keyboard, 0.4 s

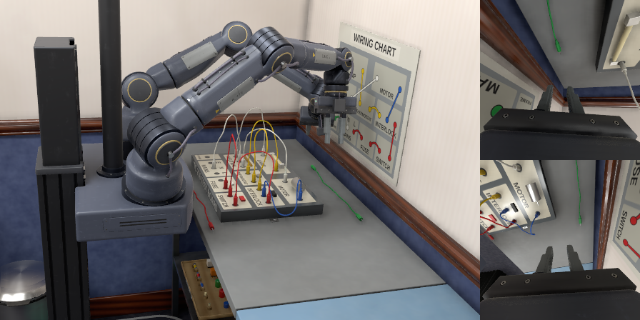R 297 521 1501, 3 95 -31, 99 1 12, 28. L 287 606 1821, 5 76 65, -100 1 6, 28. Base. Camera 750, 2 37 93, 100 -6 0

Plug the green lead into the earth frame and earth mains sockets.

R> d52 f52 s42 k10 q12 l2 L> d4 f36 s32 i11 e5 l1
